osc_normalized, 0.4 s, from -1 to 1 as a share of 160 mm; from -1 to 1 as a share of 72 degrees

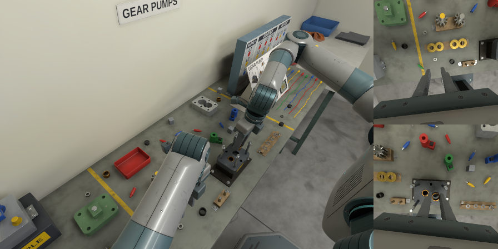R 463 -63 125, 12 -2 -99, -9 -100 0, 26. L 441 297 171, 0 0 -100, 0 -100 0, 34. Base. Camera 271 525 777, 45 -56 -69, -76 -65 4

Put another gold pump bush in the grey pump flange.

[0.000, -0.001, -0.082, 0.000, 0.000, 0.000, 1.00, 0.000, 0.000, 0.000, 0.000, 0.000, 0.000, 0.47, 0.000, 0.000, 0.000]
